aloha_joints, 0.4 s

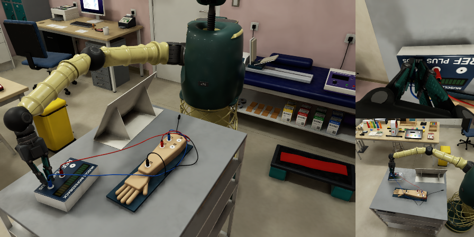R joints 105 33 55 42 -43 -72 -65, 1031 -409 89, 17 32 -93, -90 43 -2, 12. Torso joints 580. Base. Camera 1581 256 800, -81 -24 -54, -28 96 -1
[1.839, 0.571, 0.958, 0.733, -0.747, -1.258, -1.141, 0.10, 0.580, 0.000, 0.000, 0.000]

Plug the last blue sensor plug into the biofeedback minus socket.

[1.826, 0.564, 0.953, 0.725, -0.746, -1.258, -1.145, 0.00, 0.579, 0.000, 0.000, 0.000]
